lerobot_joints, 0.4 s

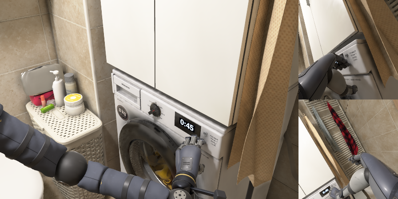R joints 27 31 -21 136 42 -45 77, 469 -27 1026, 16 96 -21, 93 -8 36, 96, tips 15 -12 123, 21 106 124, 4 106 125, -13 107 122, -28 104 102. L joints 36 14 -28 58 -67 -90 109, 649 433 740, 36 77 -53, 7 -59 -80, 61, tips 15 -9 124, 20 -84 125, 4 -85 125, -12 -86 122, -28 -88 109. Torso joints 544. Camera 539 -253 1352, -7 86 -51, 100 7 -1
{"right_j1.pos": 27.0, "right_j2.pos": 30.6, "right_j3.pos": -21.1, "right_j4.pos": 135.9, "right_j5.pos": 42.5, "right_j6.pos": -45.5, "right_j7.pos": 77.2, "right_grip.pos": 100, "right_thumb_x.pos": 14.9, "right_thumb_y.pos": -12.0, "right_thumb_z.pos": 123.1, "right_index_x.pos": 21.1, "right_index_y.pos": 105.6, "right_index_z.pos": 124.2, "right_middle_x.pos": 3.9, "right_middle_y.pos": 106.3, "right_middle_z.pos": 125.3, "right_ring_x.pos": -12.6, "right_ring_y.pos": 106.7, "right_ring_z.pos": 121.6, "right_little_x.pos": -28.2, "right_little_y.pos": 104.3, "right_little_z.pos": 102.2, "left_j1.pos": 35.5, "left_j2.pos": 14.0, "left_j3.pos": -27.5, "left_j4.pos": 58.0, "left_j5.pos": -66.9, "left_j6.pos": -90.5, "left_j7.pos": 108.6, "left_grip.pos": 64, "left_thumb_x.pos": 15.1, "left_thumb_y.pos": -8.5, "left_thumb_z.pos": 124.4, "left_index_x.pos": 19.7, "left_index_y.pos": -84.0, "left_index_z.pos": 125.1, "left_middle_x.pos": 4.1, "left_middle_y.pos": -85.3, "left_middle_z.pos": 125.1, "left_ring_x.pos": -12.3, "left_ring_y.pos": -85.7, "left_ring_z.pos": 121.6, "left_little_x.pos": -27.6, "left_little_y.pos": -88.2, "left_little_z.pos": 109.3, "t1.pos": 543.8}

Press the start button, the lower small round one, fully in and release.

{"right_j1.pos": 27.2, "right_j2.pos": 30.5, "right_j3.pos": -21.2, "right_j4.pos": 135.6, "right_j5.pos": 42.4, "right_j6.pos": -45.5, "right_j7.pos": 77.1, "right_grip.pos": 100, "right_thumb_x.pos": 14.9, "right_thumb_y.pos": -12.0, "right_thumb_z.pos": 123.1, "right_index_x.pos": 21.1, "right_index_y.pos": 105.6, "right_index_z.pos": 124.3, "right_middle_x.pos": 3.9, "right_middle_y.pos": 106.3, "right_middle_z.pos": 125.3, "right_ring_x.pos": -12.6, "right_ring_y.pos": 106.7, "right_ring_z.pos": 121.6, "right_little_x.pos": -28.2, "right_little_y.pos": 104.3, "right_little_z.pos": 102.2, "left_j1.pos": 36.2, "left_j2.pos": 14.1, "left_j3.pos": -27.3, "left_j4.pos": 56.6, "left_j5.pos": -66.6, "left_j6.pos": -89.5, "left_j7.pos": 109.0, "left_grip.pos": 65, "left_thumb_x.pos": 15.1, "left_thumb_y.pos": -8.4, "left_thumb_z.pos": 124.4, "left_index_x.pos": 21.7, "left_index_y.pos": -86.0, "left_index_z.pos": 125.1, "left_middle_x.pos": 4.1, "left_middle_y.pos": -85.5, "left_middle_z.pos": 125.1, "left_ring_x.pos": -12.2, "left_ring_y.pos": -86.0, "left_ring_z.pos": 121.6, "left_little_x.pos": -27.5, "left_little_y.pos": -88.4, "left_little_z.pos": 109.3, "t1.pos": 543.8}
